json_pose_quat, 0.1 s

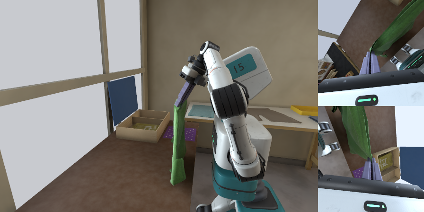R 313 -206 427, 46 -2 -89, 82 -39 43, 3. L 324 87 429, 45 -1 -89, -62 -72 -31, 3. Base. Camera 249 846 631, 21 -94 -27, -98 -22 0
{"right": {"position": [0.313, -0.206, 0.427], "rotation": [0.138, 0.810, 0.537, 0.190], "gripper": 0.003}, "left": {"position": [0.324, 0.087, 0.429], "rotation": [0.082, -0.901, 0.366, -0.219], "gripper": 0.003}, "base": [0.000, 0.000, 0.000]}

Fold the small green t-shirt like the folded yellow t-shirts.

{"right": {"position": [0.306, -0.210, 0.409], "rotation": [0.125, 0.812, 0.543, 0.172]}, "left": {"position": [0.317, 0.083, 0.411], "rotation": [0.074, -0.905, 0.368, -0.199], "gripper": 0.005}}
